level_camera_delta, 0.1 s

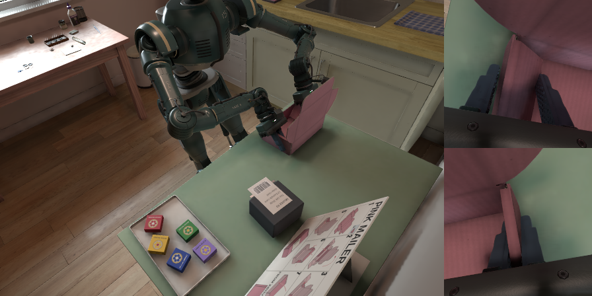R 179 758 740, 45 75 -48, -72 -1 -70, 9. L 315 741 882, 29 86 -41, -72 -9 -69, 44. Base. Camera 783, -5 71 70, 100 7 0

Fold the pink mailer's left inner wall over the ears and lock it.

R500502500498499499491 L503511502506500493484 B500500500
